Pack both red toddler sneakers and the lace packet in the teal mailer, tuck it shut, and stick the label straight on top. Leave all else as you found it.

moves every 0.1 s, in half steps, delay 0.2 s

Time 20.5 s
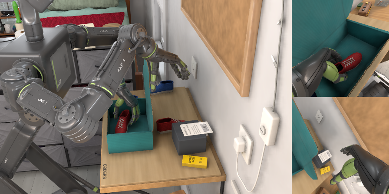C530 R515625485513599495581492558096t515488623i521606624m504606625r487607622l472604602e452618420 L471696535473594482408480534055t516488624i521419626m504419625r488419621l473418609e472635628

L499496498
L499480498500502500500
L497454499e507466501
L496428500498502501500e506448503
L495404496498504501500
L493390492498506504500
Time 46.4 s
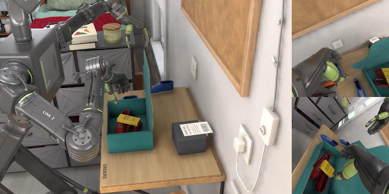C530 R464662528526596503512494599062t515508624i521585626m504586625r488585622l472588609e448647433 L485631586504595470401500486054t515488625i521418626m504419625r488418621l473416609e420613656

B442479531
B446481529
B453484526
B461486522
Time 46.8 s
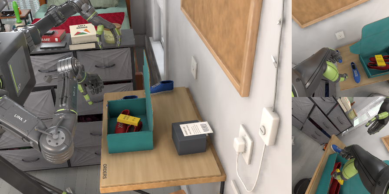C530 R438662529526596505503494600062t515508624i521585626m504586625r488585622l472588609e431647433 L454631588507595470403500477054t515488625i521418626m504419625r488418621l473416609e384613652

B472490515
B485495508
hold
hold
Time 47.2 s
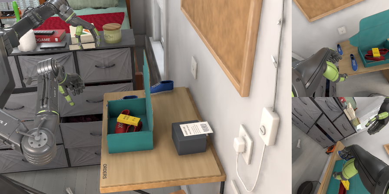C530 R422662528526596507497494600062t515508624i521585626m504586625r488585622l472588609e420647432 L434631588509595471404501471054t515488625i521418626m504419625r488418621l473416609e358613647

hold
hold
hold
hold
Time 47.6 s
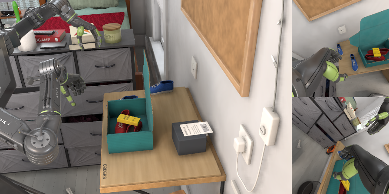C530 R424663528525597506497494600062t515508624i521585626m504586625r488585622l472588609e419647432 L436632589508595471404499471054t515488625i521418626m504419625r488418621l473416609e357613647

hold
hold
hold
hold
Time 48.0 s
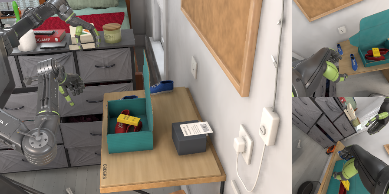C530 R422662528526596507497494600062t515508624i521585626m504586625r488585622l472588609e419647432 L434631588509595471404500471054t515488625i521418626m504419625r488418621l473416609e356613647

R511492487503508501500t500511500i500489500m500488500r500489500l500489500 L519500489500506500500t500495500i500505500m500505500r500505500l500504500
R526484476505518504500t500505500i500499500m500499500r500495500l500495500 L545504482500514500500
R543478466507526508500t500503500i500498500m500497500r500497500 L573508475500518500500t500495500i500505500m500505500r500505500l500504500
R554476462508530509500t500503500i500495500m500495500r500496500l500497500 L593510473499518498500t500499500i500501500m499500500r500503500l500504500
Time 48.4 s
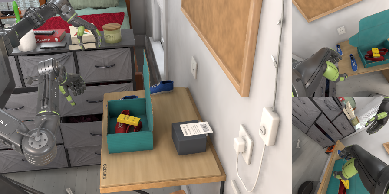C530 R424661527525596507501493600051t515513624i521580626m504580626r488580622l473581610e419647431 L438631587508595470403500474049t515486625i521421626m504422625r488421621l473419609e358613647

R558474460509534511500i500495500m500495500 L600508473499516498500t500495499i500503499m500501500
R555474460509534511500t500504500i500495500m500495500 L598506474499512498500t500498500i500502500m500501500
R554474461508532509500t500503500 L595502476499506498500t500496500i500503500m500502500e574496460
R555474460508534509500t501508499i500495499m500497499 L597500477501504497500t500501500i500499500m500499500e576490452
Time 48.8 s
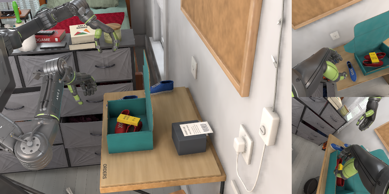C530 R436657519519598507525488596044t515517624i521576626m504576626r488575622l472578609e416645425 L458634582504595469401499487042t515481624i521425625m504424625r488425621l473423609e373614642

R557474459509534508500t500502500i500498500 L597498477t500501500i500499500m500501500
R557474459509534508500t500499500i500501500m501500500 L599504476501502497500i500499500
R558472460508532509500m500501500 L592510476499502498500m500501500
R558474460509532511500 L578518476
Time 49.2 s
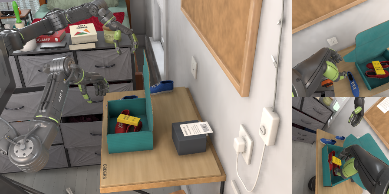C530 R449651511514599509549485586036t515522624i521573625m504573625r488575622l472577610e415643420 L479635577503595469401500490041t515481624i521425625m504425625r488425621l473423609e389613632

R558476460509534511500 L552522482
R556476461508534509500 L527520487501500497500
R557474463508532509500 L508510493
R558474465509532508500
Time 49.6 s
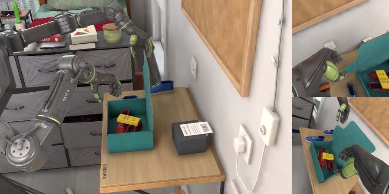C530 R462647502507599513570486570040t515519624i521575626m504574625r488575622l472577610e414640418 L494640573502595469400500491041t515481624i521425625m504426625r488425621l473423609e401614621

R561476466510532510500
R563478465509532511500
R566478463509532511500
R567480464509534511500
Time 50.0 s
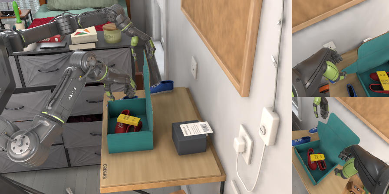C530 R475642495503598518585488551040t515519624i521575626m504574625r488575622l472577610e416637419 L495641572503595469400501491041t515481624i521425625m504426625r488425621l473423609e402615620

R568482466510534510500
R567484469510532510500
R564492471510530510500
R558500476508528509500
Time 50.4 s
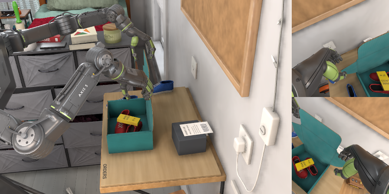C530 R490638488499597525596494527040t515519624i521575626m504574625r488575622l472577610e419633423 L495641572503595469400501491041t515481624i521425625m504426625r488425621l473423609e402615620

R542510485506520506500
R523516496504512502500e503498510
R509514500
hold
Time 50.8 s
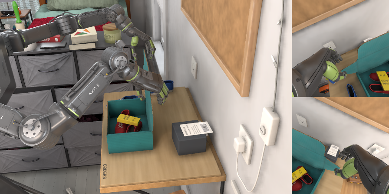C530 R501639484497595531599499510040t515519624i521575626m504574625r488575622l472577610e422630428 L495641572503595469400501491041t515481624i521425625m504426625r488425621l473423609e402615620

hold
hold
hold
hold
R496496500 L497498499
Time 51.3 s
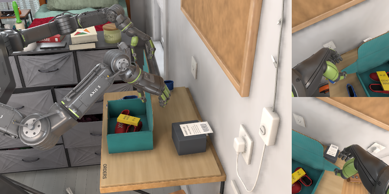C530 R502640484498595531600499509040t515519624i521575626m504574625r488575622l472577610e422631428 L495641572503595469400501491041t515481624i521425625m504426625r488425621l473423609e402615620

L496498500
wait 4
Le509520488
Le513538483
Re503500505 L498496501e516552479
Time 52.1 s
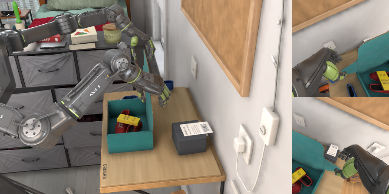C530 R502640484498595531600499509040t515519624i521575626m504574625r488575622l472577610e422630428 L494641572503595469400501491041t515481624i521425625m504426625r488425621l473423609e402615620

L498496501e521568472
Le516554475
Le513532479
R496498500 Le513538474
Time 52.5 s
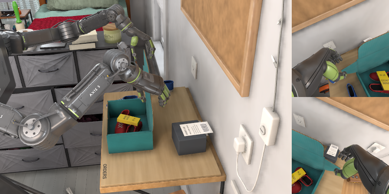C530 R502640484498595531600499509040t515519624i521575626m504574625r488575622l472577610e422631428 L495641572503595469400500491041t515481624i521425625m504426625r488425621l473423609e404623618

L497496499
hold
hold
R497498499
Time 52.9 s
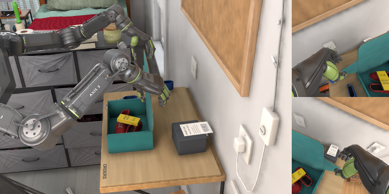C530 R502640484498595531600499509040t515519624i521575626m504574625r488575622l472577610e422631428 L494641572503595469400500491041t515481624i521425625m504426625r488425621l473423609e406630614

hold
Rt500502500i500497500m500498500r500497500l500499500 Lt500498500i500502500m500502500r500502500l500502500
R497506502t500505500i500494500m500496500r500494500l500496500 L496508498t500495500i500505500m500505500r500505500l500504500
R494520506m500496500 L496520493l500504500
R493532511t500504500i500494500m500496500r500494500l500496500 L498534488t500496500i500505500m500505500r500505500l500504500
R493536513t500503500i500494500m500496500r500494500l500496500 L498538488t500496500i500505500m500505500r500505500l500505500
R494532510t500503500i500494500m500496500r500494500l500496500 L498536488t500496500i500505500m500505500r500505500l500505500
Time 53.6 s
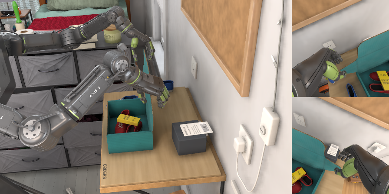C530 R502642485498595531600499509032t515523624i521570626m504571625r488570622l472574610e422632428 L494643572503595469400500491033t515477624i521429625m504430625r488429621l473427609e405631614

R493524508t500504500i500494500m500496500r500494500l500495500 L497526490t500496500i500505500m500505500r500505500l500505500
R495514503t500504500i500494500m500496500r500494500l500495500 L496516493t500496500i500505500m500505500r500505500l500505500
R496504500t500504500i500494499m500496500r500494499l500494500 Lt499496500i500505500m500505500r500505500l500505500
Rt500504500i500494499m500496500r500494499l500494500 Lt499496500i500505500m500505500r500505500l500505500
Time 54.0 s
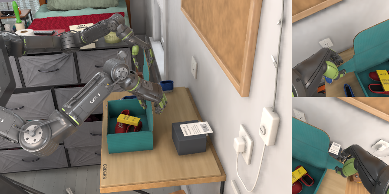C530 R501650487498595531600499509022t515527624i521562626m504566625r488562622l472569610e421636428 L494651569503595469400500491022t516473624i521435625m504436625r488435621l473432609e405636614

R498498501t500504500i500495500m500496500r500494500l500494500 Lt500496500i500505500m500505500r500505500l500505500
Rt500504500i500496500m500496500r500495500l500494500 Lt500495500i500505500m500505500r500505500l500505500
Rt500504500i500495500m500496500r500496500l501494500 Lt500495500i500505500m500505500r500505500l500505500
Rt499505500m500496500l501494500 L497498499t500495500i500506500m500505500r500505500l500505500
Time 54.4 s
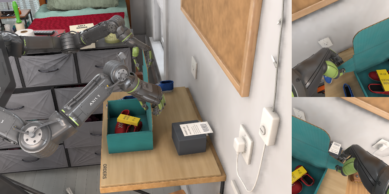C530 R501651487498595531600499509011t515532624i521556625m504561625r488555622l472561610e421637428 L494652569503595469400500491011t515468624i521442626m504442625r488442622l473439609e404636614

Rt499505500m500496500l500495500 Lt500495500i500505500m500504500r500504500l500505500
Rt500505500i500499500m500496500 Lt500498499i500502499m500500499r500506500l500506500
Rt500500499m500495501 Lt501490496i499504497m500502498l500505500
Rt500503499i500497499m500499500l500498500 Lt502482493i499508496m500504498r500503499
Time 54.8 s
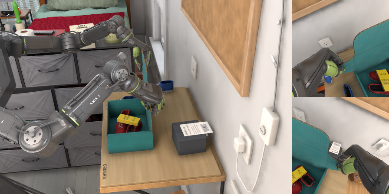C530 R501651488498595531600499509003t515536625i521552626m504556625r488552622l472554610e421637428 L494652569503595469400500491001t515464625i521448626m504448626r488447622l473445609e404636614

Rt501511496i500493497m500499498r500498499l500497500 Lt503478491i499509496m500505498r501504498
Rt502519494i499489496m500498498r500497499 Lt502479492
R496498500500502500500t502522492i499487495m500497498 L497498499500498500500i500509496l500501500
R493498499500510500500r501497499 L493498499500490500500
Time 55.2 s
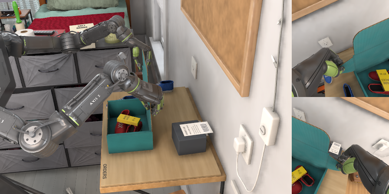C530 R501651488498595531600499509000t515537624i521552626m504553625r487552622l472551610e421637428 L494652569503595469400500491000t515462624i521449625m504449625r487450622l473450610e404636614

R488498500500518500500i498486494m501496498r501496498 L490498499500480500500m501505498
R485498502500526500500r501495498 L486498496500472500500
R482498501500532500500 L484498495500468500500
R480498502500536500500 L484498495500464500500
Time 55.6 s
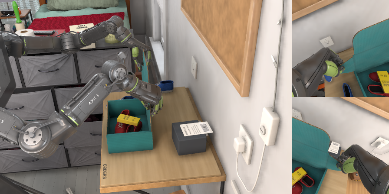C530 R500651487500595531600499502000t515539624i522552626m504553624r487552622l472550610e420637427 L494652569505595469401501484000t515462624i522449625m504449625r488450622l473451610e404637614

R481498504500536500500 L483498494500462500500
R482498505501536502500e507496512 L482498492500464500500
R483498507501536502500 L483498491498464501500
R482498508501536502500 L484498488499464503500i498508497m500505497r501506497
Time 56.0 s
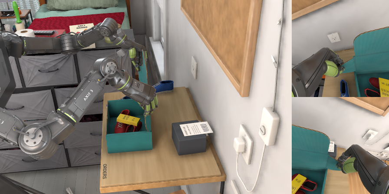C530 R497651488508595530597499477000t514539624i520551626m505553624r487552622l472550610e420638428 L491652568513595472409501460000t515462624i522449624m504449625r488448623l473451610e404638614

R481498511502536503500 L483498487498464504500
R479498516504534507500 L483498482494464506500
R478498522506534510500 L483500478492466509500
R477498524509534511500 L482500471490466510500
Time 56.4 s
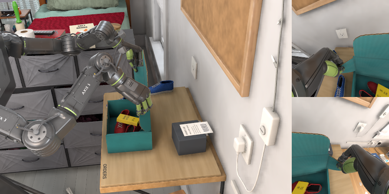C530 R494651489515595528587501451000t514539624i520552626m505553624r487552622l472550610e422638432 L488652566519595476422500437000t515462624i521449625m504448625r488449622l473451610e406638610

R476500530512532509500 L481500467488468507500
R472504532514530504500i500483493 L480504465487468501500
R469508534514530497500i500484494r500499500 L475508464485470494500t502481492i500512495m501505497r500501499
R464514530514524488500 L470514467488476486500
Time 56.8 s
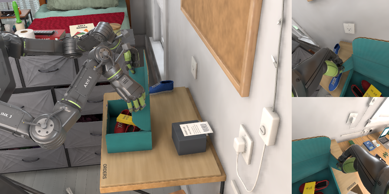C530 R490650492516594529574508433000t515540624i520554626m505552624r488549621l472550610e424638439 L485652562520595474439492421000t515461624i520447625m504449624r488451621l473451610e410639603

R461520524513518479500t499519492m499500500 L465520471492482477500t501482492i500512495m500504498
R456526516510508474500e479542480 L462526478495490471500e475542517
R456530511507502468500e472544467 L459530484497496467500t498481492m500502499
R458534508505498468500t497517493i500481493m500499499r500499500e469546465 L461532488501500465500
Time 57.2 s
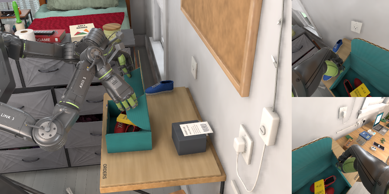C530 R484652497529590534559512420000t518540624i520556627m505551623r488547621l472550610e423645442 L480653556534590472456488411000t518461624i521446626m505451623r488453620l473451610e409645600

R460538507505496468500e465546467 L465536490504504466500
R462542506504494466500e461544464 L466538492504504466500
R466544505502494467500e462540466 L467540491504504466500t496481492m500501500
R470546503499494466500t496518493r500499500e461536467 L468542493505506465500
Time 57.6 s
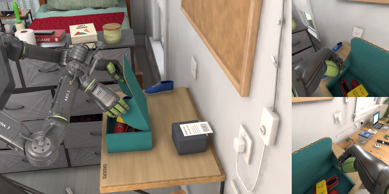C530 R475657498554576536556500417000t518540624i519557627m504550623r488547621l472550610e417654435 L471659554559576474459501409000t518461624i522445626m504451623r488453620l473451610e402654606

R471546502497494467500e460534470 L472542495506506467500
R476544502498492469500e461530472 L476540498507506468500
R480542502498492471500e468524477 L480538497509506472500
R485534502497494479500t495518493m500499500r500499500 L486530496507506480500
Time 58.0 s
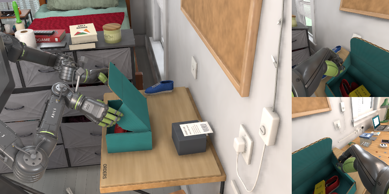C530 R469665497572559537555485418000t517540624i519556627m504550623r488546621l472550610e409661428 L465667554577559476460515410000t518461624i522445626m504451624r488453620l473451610e392661612

R490524503497496486500 L491518496504504486500t495482492
L495510496503504494500
hold
hold
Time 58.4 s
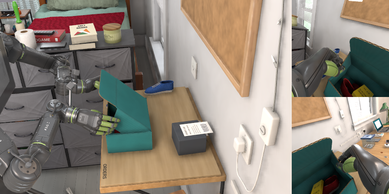C530 R466670496580546538553474419000t517540625i519556627m504550623r488545621l472550610e404665424 L463672554585547477462525411000t518461624i522445626m504451624r488453620l473451610e387666614

R502506503t496515494i501483494
R503508505t498506498i501493498 Lt494486494i499511496m501500500r500499501
Rt500499500i499501500m500501500r500501500l500501500 Lt493488495i499510496m500499500
R498504505t499497500i499503500m500503500r500503500l500503500 Lt493490496i499509497
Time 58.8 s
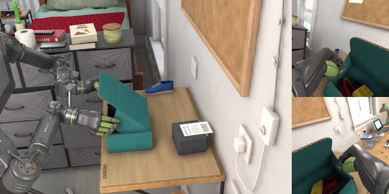C530 R466671496581545538553474419000t516540625i519556627m504550623r488545621l472550610e403665424 L463673554586546477462526411000t517461624i522445626m504451624r488453620l473451610e386666614

R498502504t499496500i499504500m500506501r500505500l500505500 Lt494491497m500499501
R496500500t498486499i499512498m500512500r499519501l500516500 Lt494492497i499508498m500501500
R493498495t498477500i499526497m500522502r499529502l501523500 Lm500501500
R488496491498498501500t499469500i500534496m500533502r500532501l500531500 L498500497t495492497i500507498
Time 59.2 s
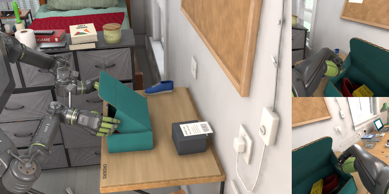C530 R467671496580546539554474420005t517537625i520561628m504553623r488547621l472553610e403666424 L463673554586546476462526411000t517462624i521445626m504450624r488452621l473451610e386666614

R474488483496496500500t500469500i501532498m500536502r501534501l499531496
R462476473490492499500t500476499i502522499m500526501r501526500l499523494 Lt495493497
R470456464480486497500t500485498m500518499r500518499l501513494e491458448
R488436459473482497500t500491498i501502500r500512498e495438438 Lm500499500
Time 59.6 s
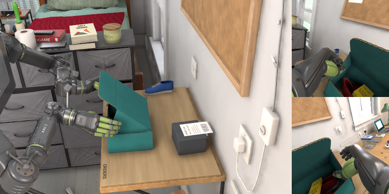C530 R465671495579547539555474421061t515510625i519591625m504582626r487580623l472583611e402665421 L463672554586546476461526411000t516463624i521445626m504450624r488452621l473451610e386666614

R503428461470480496500r500507499l500507497e495426438
R512426468470480496500
R517424474469482497500l499505497
R520422482468482495500
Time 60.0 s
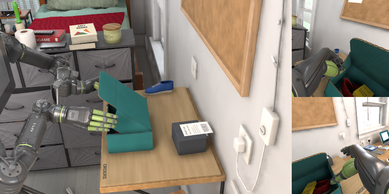C530 R460659487575552540563459435096t515488623i521606624m504606625r488606622l473599605e400653409 L462672554585546476461526412001t516463624i521445626m504450624r488452621l473451610e386666614

R522418494468484493500
R523418508468488493500e521448497
R522422527467488494500e538452518 L499500498
R519434546467486494500e546462533
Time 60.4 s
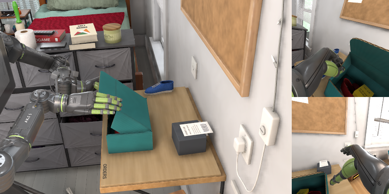C530 R465643483572559536569443455096t515487623i521606624m504606625r488607622l472604602e399640401 L462673554585546476461526412001t516463624i521445626m504450624r488452621l473451610e386666614

R516452569468484493500e556472554
R511470588469482494500e560480565
R505484603472482495500e561482576
R500494610473480497500e557484580
